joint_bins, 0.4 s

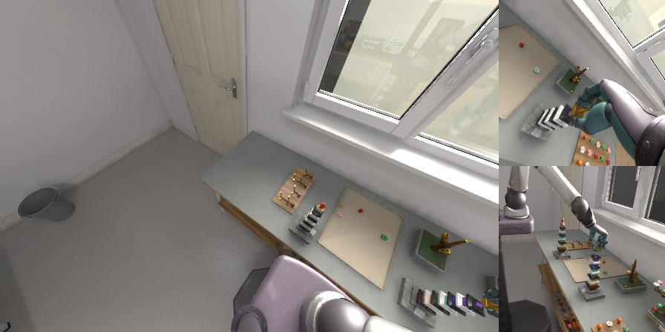R joints 81 41 30 99 28 23 -85, 411 -394 294, 0 -8 -100, 100 -2 0, 21, tips 15 26 124, 24 62 126, 6 63 125, -10 43 56, -22 42 51. Torso joints 776. Base. Camera 0 197 933, 48 37 -80, 61 -79 0

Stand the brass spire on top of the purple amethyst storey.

129 137 130 127 127 121 123 17 128 128 128 128 128 128 128 128 128 128 128 128 128 128 128 128 128 128 128
